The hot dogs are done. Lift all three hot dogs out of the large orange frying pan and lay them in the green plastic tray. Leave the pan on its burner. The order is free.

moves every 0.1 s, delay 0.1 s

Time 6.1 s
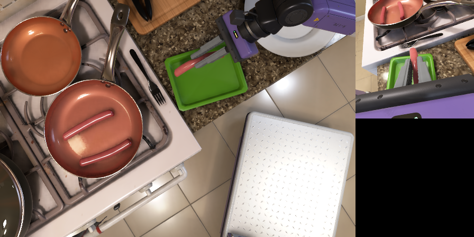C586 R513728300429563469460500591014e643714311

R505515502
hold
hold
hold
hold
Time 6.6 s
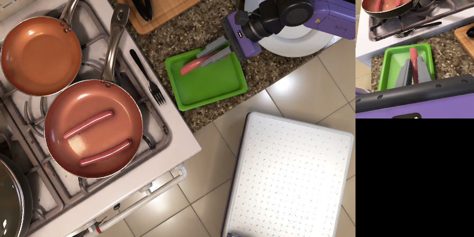C586 R517737303429563468459500591014e646716307

hold
R501497499
hold
hold
hold
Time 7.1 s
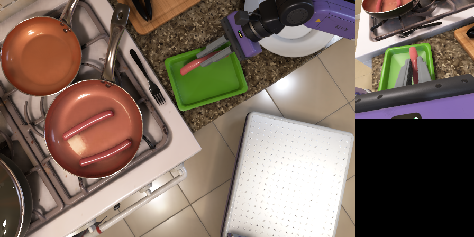C586 R517737303429563468459500591014e646716308

hold
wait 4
R500510499
R500520499
R500522500
R501519500
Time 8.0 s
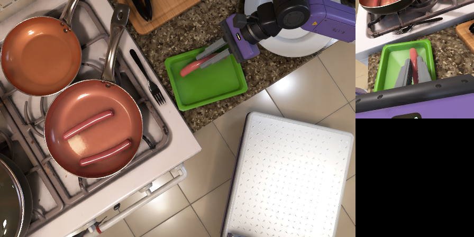C586 R517743303429563468459500591014e646717306

R501515500
R501511499500500500513
R501505499
hold
hold
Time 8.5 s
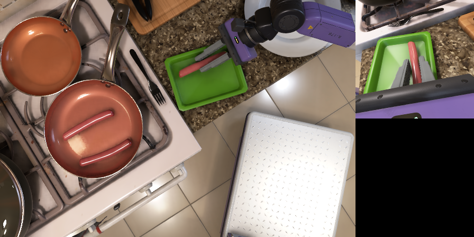C586 R517749303429563468459500591027e647719303

R500499500
hold
hold
hold
R500484498
R496469497e494494510
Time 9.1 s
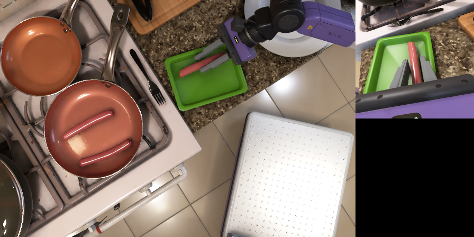C586 R517750303429563468459500591027e647719303

R482465490501500499500
R468468482501499499504
R459472478501498499500
R457476477501499498500
R455479475501499499500
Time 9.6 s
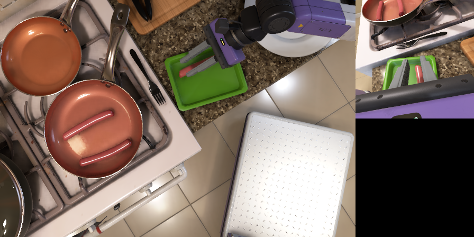C586 R507735298431565468458500591027e634711313

R455482475501498499500
R454484475
R454484475501499499500
R454486475501499498500
R454487475501499499500
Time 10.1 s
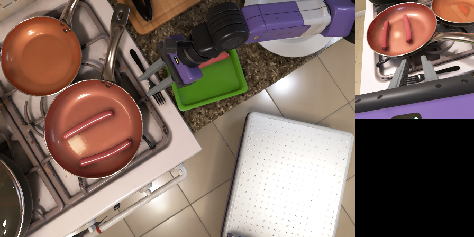C586 R479725283435568467455500589031e606697317

R455489476501499499500
R457491477501499499500
R462496480
R470500485501500500500
R484501492
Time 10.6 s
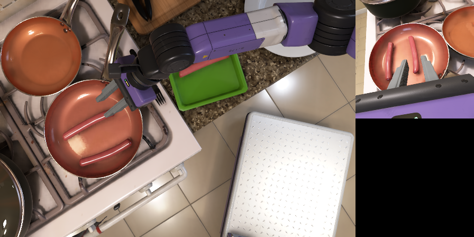C586 R457720271438571466452501588031e581681308

R495500498
hold
hold
hold
hold
R502499501
